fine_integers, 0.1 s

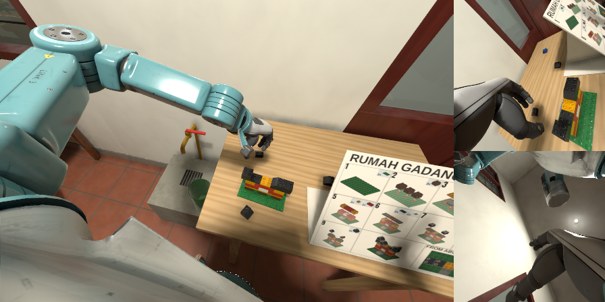R 377 -242 430, 90 22 38, -43 54 72, 96, tips 15 -12 123, 21 106 124, 4 106 125. L 476 121 173, -1 0 -100, -90 44 1, 46, tips 15 -16 124, 21 -77 125, 4 -77 125. Base. Head 29 52. Camera 144 36 588, 55 30 -78, 48 -88 0
37658,-24218,43000,3998,11727,9878,9600,1504,-1196,12310,2121,10565,12424,406,10619,12530,47605,12133,17258,16665,-26586,-78,4561,1519,-1631,12401,2094,-7706,12517,407,-7679,12476,0,0,0,5002,8993

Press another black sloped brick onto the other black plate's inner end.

37687,-24200,42996,4006,11725,9875,9600,1501,-1189,12311,2123,10560,12426,403,10614,12531,50437,14251,16058,14408,-27878,-83,4577,1532,-1652,12401,2088,-7676,12514,411,-7611,12473,7,-13,0,4997,8993
